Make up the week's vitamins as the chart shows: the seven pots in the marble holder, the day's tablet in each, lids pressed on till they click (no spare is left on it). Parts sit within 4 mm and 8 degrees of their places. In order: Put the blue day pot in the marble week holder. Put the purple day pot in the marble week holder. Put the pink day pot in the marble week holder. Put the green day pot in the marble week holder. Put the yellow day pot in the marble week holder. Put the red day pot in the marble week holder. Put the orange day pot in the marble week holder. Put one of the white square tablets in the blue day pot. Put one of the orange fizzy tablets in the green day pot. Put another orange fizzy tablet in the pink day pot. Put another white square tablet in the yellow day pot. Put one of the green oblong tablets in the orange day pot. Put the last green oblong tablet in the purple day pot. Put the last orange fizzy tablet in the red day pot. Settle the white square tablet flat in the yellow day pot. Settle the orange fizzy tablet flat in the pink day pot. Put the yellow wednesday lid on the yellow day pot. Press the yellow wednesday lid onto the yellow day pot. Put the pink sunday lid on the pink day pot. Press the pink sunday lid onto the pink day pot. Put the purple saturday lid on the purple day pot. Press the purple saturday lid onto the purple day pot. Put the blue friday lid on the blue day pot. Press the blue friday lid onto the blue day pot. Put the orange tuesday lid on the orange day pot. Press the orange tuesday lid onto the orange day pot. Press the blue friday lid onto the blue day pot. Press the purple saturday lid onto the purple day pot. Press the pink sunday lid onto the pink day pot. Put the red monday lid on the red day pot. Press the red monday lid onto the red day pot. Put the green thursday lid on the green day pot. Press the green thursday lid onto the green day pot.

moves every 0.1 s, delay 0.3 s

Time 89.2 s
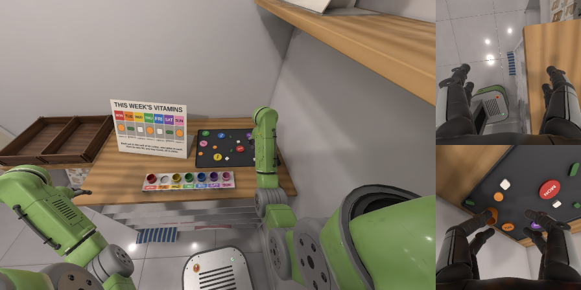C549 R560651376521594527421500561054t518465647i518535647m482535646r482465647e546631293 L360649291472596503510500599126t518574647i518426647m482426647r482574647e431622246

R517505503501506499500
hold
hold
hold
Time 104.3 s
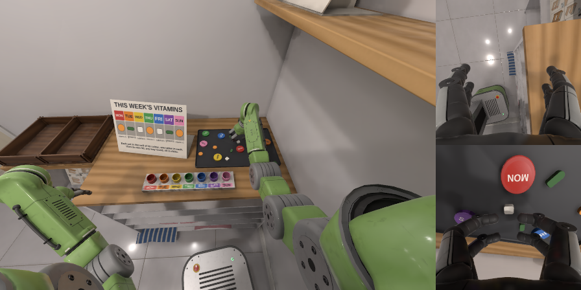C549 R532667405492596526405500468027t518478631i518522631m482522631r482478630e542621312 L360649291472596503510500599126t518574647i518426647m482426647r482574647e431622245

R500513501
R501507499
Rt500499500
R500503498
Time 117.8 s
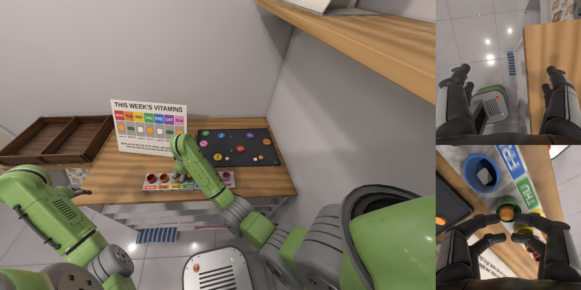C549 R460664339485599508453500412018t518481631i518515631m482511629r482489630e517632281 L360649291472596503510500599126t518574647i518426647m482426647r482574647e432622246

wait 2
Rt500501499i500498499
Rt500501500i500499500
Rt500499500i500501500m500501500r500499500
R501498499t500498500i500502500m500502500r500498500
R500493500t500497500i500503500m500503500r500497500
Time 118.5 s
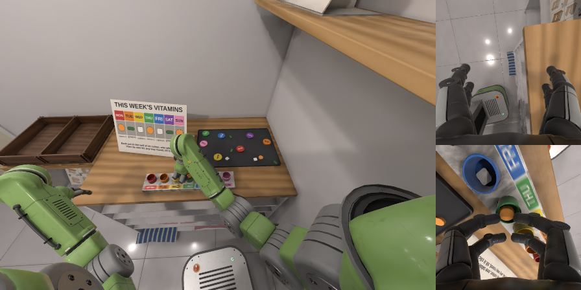C549 R460664339485599508453500412019t518481631i518515631m482511629r482489630e518632281 L360649291472596503510500599126t518574647i518426647m482426647r482574647e432622246

R498488501t500494500i500508500m500510501r500490501
R497485501i500508499m500511501r500489501
R497485501t500498500i500506499m500509501
R498489501r500495500
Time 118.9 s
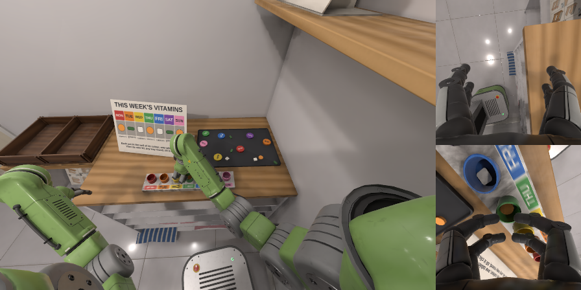C549 R460663339485599508453500412022t518479631i518517631m482513629r482487630e517632281 L360649291472596503510500599126t518574647i518426647m482426647r482574647e432622246

hold
R501498499
hold
hold
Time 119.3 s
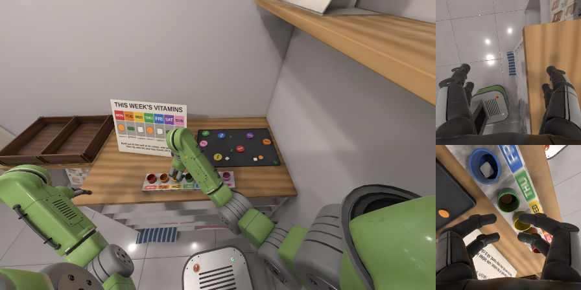C549 R458658339485599508453500412033t518475631i518524631m482523630r482477631e515629283 L360649291472596503510500599126t518574647i518426647m482426647r482574647e432622246

hold
R505499510500499501500m500501501
R509499523501498502500
R513499535501497503500
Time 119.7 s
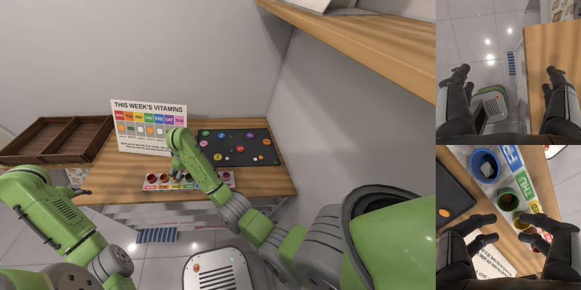C549 R458657339485599508453500412033t518475631i518525631m482524630r482476630e515629283 L360649291472596503510500599126t518574647i518426647m482426647r482574647e432622246

R516499543501496503500
R518499549502496503500
R519501550502496504500
R518508548502496504500
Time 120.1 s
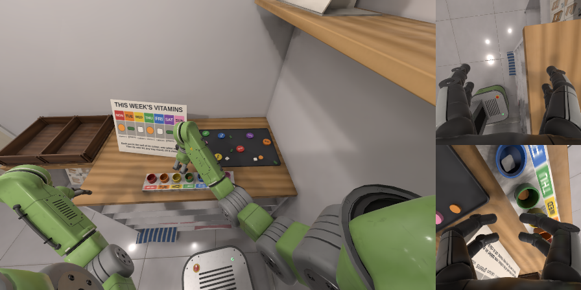C549 R462657350482598508456499410033t518475631i518525631m482525631r482476630e516628288 L360649291472596503510500599126t518574647i518426647m482426647r482574647e432622246

R516515543503496503500
R513518534503497503500
R510517524502498503500
R506511513
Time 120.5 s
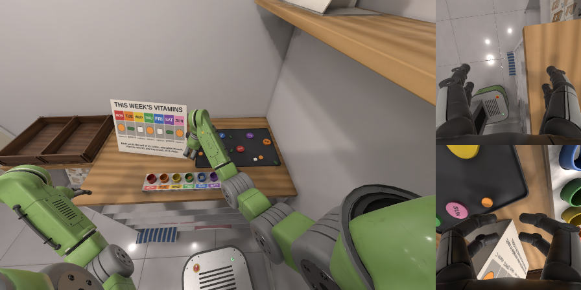C549 R468660371477597508462499408033t518475631i518525631m482525631r482476630e518623300 L360649291472596503510500599126t518574647i518426647m482426647r482574647e432622245

R504504505
hold
R501499498501499500500
hold
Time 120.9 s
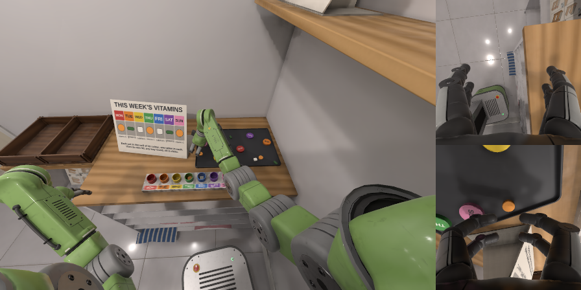C549 R471666380474596509464499407033t518475631i518525631m482525631r482476630e520621306 L360649291472596503510500599126t518574647i518426647m482426647r482574647e432622245

hold
R500502499500498500500
R499505498500495500500
R499507497500492501500
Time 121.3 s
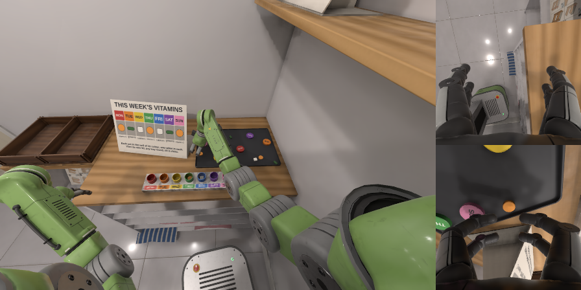C549 R472666380474596510465500406033t518475631i518525631m482525631r482476630e520621306 L360649291472596503510500599126t518574647i518426647m482426647r482574647e432622245

R499509497500491501500
R499513498500494500500
R498515499
R499511499501499500500
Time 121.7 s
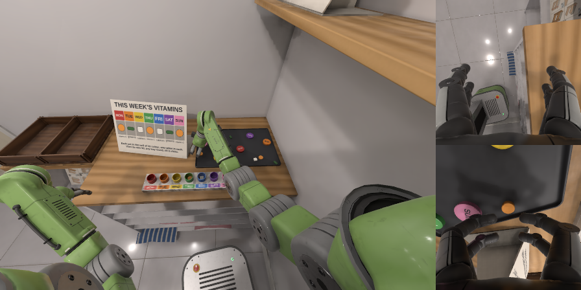C549 R471668379473596507473500404033t518475631i518525631m482525631r482476630e520621306 L360649291472596503510500599126t518574647i518426647m482426647r482574647e432622245

R500506499
R501502499
hold
hold
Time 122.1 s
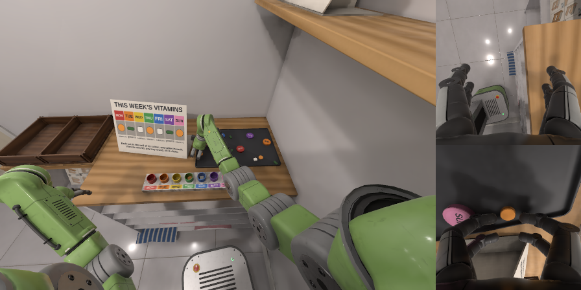C549 R470674379473596506477500403033t518475631i518525631m482525631r482476630e520622306 L360649291472596503510500599126t518574647i518426647m482426647r482574647e432622245

Rt500505500i500494500m500495500r500505500
Ri500490500r500510500
Ri500495500m500495500r500505500
Rt500503500i500495500m500495500r500505500
Ri500497500m500495500r500503500
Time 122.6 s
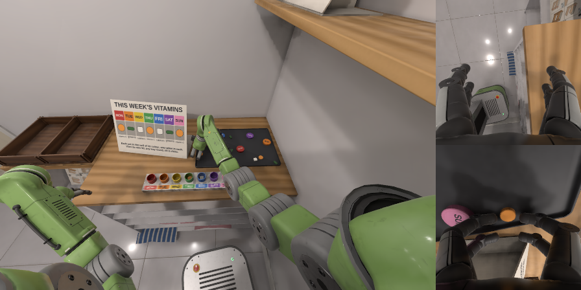C549 R470674379473596507477500403033t518476631i518525631m482525631r482476630e520622306 L360649291472596503510500599126t518574647i518426647m482426647r482574647e432622245

Rt500499500m500495500
Rt500499499i500497498m500498498r500502499
R501500499t500501498i500495497m500497497r500504498
R501498499
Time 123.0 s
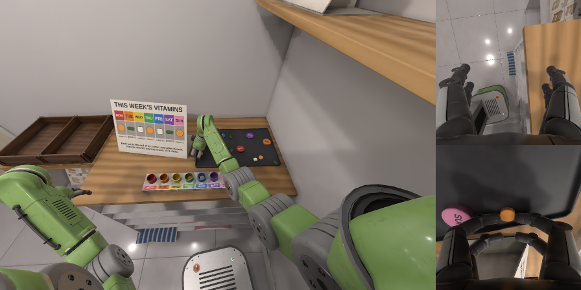C549 R470674379473596507477500403020t518481631i518517631m482518631r482484631e520622306 L360649291472596503510500599126t518574647i518426647m482426647r482574647e432622245

R501494499t500505499i500495499m500496499r500505499
R501488499t500505499i500494499m500496500r500504499
R501483499t500506498i500493497m500495499r500504498
R501477499t500505498i500493497m500498500r500501500
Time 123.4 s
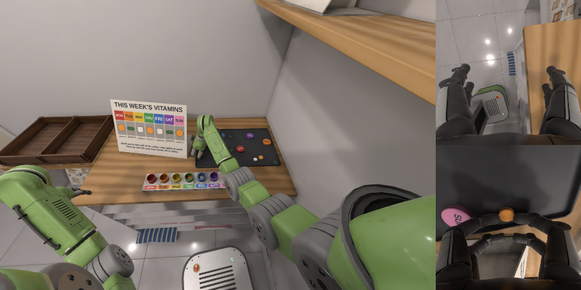C549 R470674379473596507477500403019t518480630i518515630m482514628r482487629e520622306 L360649291472596503510500599126t518574647i518426647m482426647r482574647e432622245

R502472499t500503499i500495498m500501501r500499501
R506472494499501500500
R513475485499502500500
R522481475500503500500
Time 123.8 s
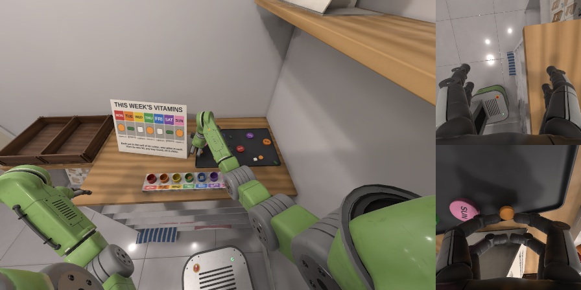C549 R470667379473596507477501403018t518481631i518516631m482509628r482491628e520621306 L360649291472596503510500599126t518574647i518426647m482426647r482574647e432622245

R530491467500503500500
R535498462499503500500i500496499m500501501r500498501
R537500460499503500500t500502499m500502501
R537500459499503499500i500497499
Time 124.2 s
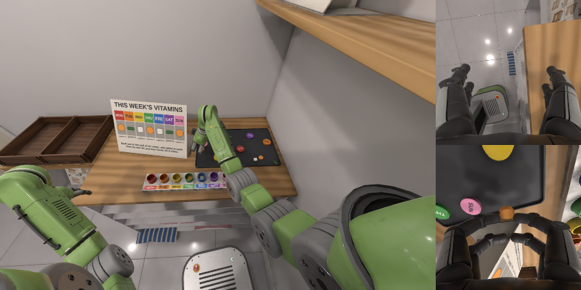C549 R475657374473596508474501403018t518481631i518515631m482511629r482490629e522622302 L360649291472596503510500599126t518574647i518426647m482426647r482574647e432622245

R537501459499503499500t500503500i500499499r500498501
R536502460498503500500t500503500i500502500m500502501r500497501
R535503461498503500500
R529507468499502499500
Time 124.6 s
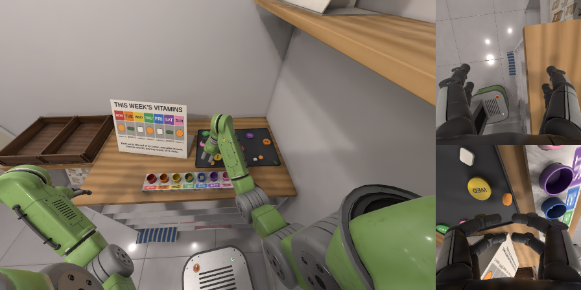C549 R489656358473596510470501405014t518483630i518512631m482512630r482489630e531631288 L360649291472596503510500599126t518574647i518426647m482426647r482574647e431622246

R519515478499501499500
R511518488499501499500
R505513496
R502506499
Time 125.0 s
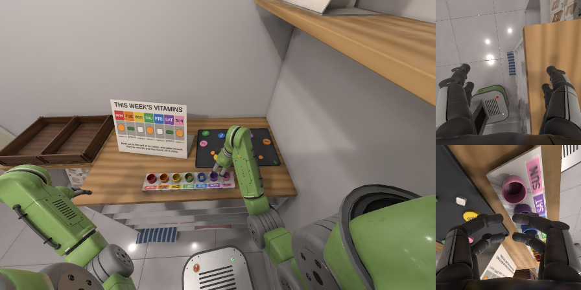C549 R503658343473596510465501406013t518485630i518514631m482514631r482486631e539636272 L360649291472596503510500599126t518574647i518426647m482426647r482574647e431622246

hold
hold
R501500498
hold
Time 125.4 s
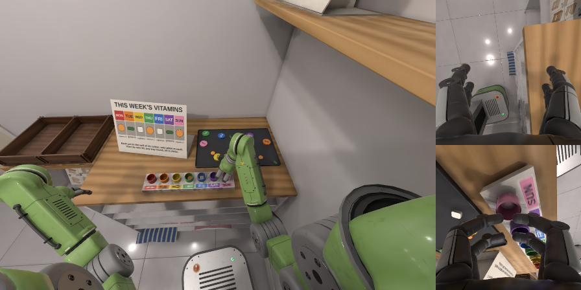C549 R505663340474596510465500406013t518486630i518514631m482514631r482486631e541639268 L360649291472596503510500599126t518574647i518426647m482426647r482574647e431622246

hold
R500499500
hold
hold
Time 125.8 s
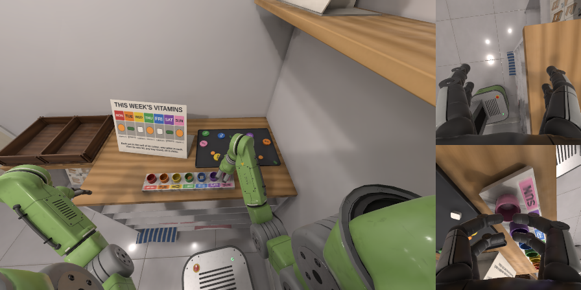C549 R505663340474596510465500406013t518486630i518514631m482514631r482486631e541639268 L360649291472596503510500599126t518574647i518426647m482426647r482574647e431622246

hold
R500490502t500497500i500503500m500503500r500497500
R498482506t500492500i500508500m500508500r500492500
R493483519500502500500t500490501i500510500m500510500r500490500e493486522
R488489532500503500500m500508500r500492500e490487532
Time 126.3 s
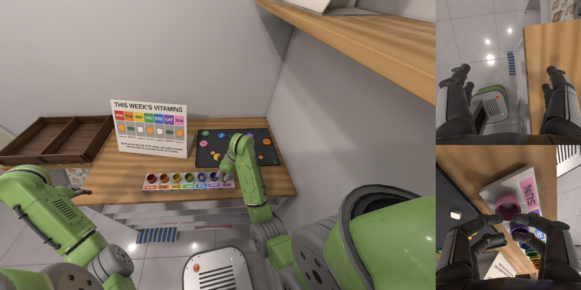C549 R505663340474596510465500406013t518486630i518514631m482514631r482486631e541639268 L360649291472596503510500599126t518574647i518426647m482426647r482574647e431622246

R485494542500504500500t500496500e487488538
R483498546500504500500
R483500547501504500500
R483502545501504501500
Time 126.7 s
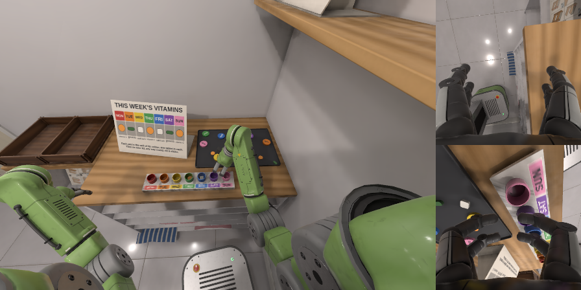C549 R502658348474596510463500407031t518476631i518523631m482523631r482477631e538634277 L360649291472596503510500599126t518574647i518426647m482426647r482574647e431622246

R484510541501505501500
R486517537502504501500
R489519529502503501500
R493516521502503501500
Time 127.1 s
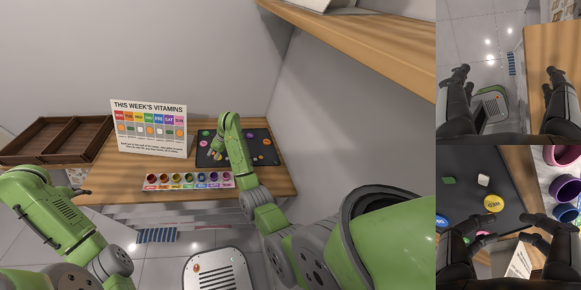C549 R496657365476596510458499409034t518475631i518525631m482525631r482475631e532628293 L360649291472596503510500599126t518574647i518426647m482426647r482574647e431622245

R497509511
R499503504501501500500
hold
R501500499
